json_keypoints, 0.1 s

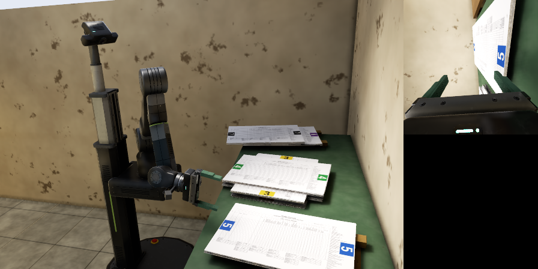R 499 -415 978, 98 -13 -15, -15 2 -99, 110. Base. Camera 777 -1440 1562, -28 90 -33, 96 28 -6
{"arm": {"points": [381.5, -399.7, 996.9, 508.9, -416.1, 1042.5, 489.2, -413.6, 914.5]}, "base": [0.0, 0.0, 0.000]}

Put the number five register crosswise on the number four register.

{"arm": {"points": [380.0, -426.5, 979.2, 507.2, -444.8, 1024.6, 487.5, -441.4, 896.6]}}
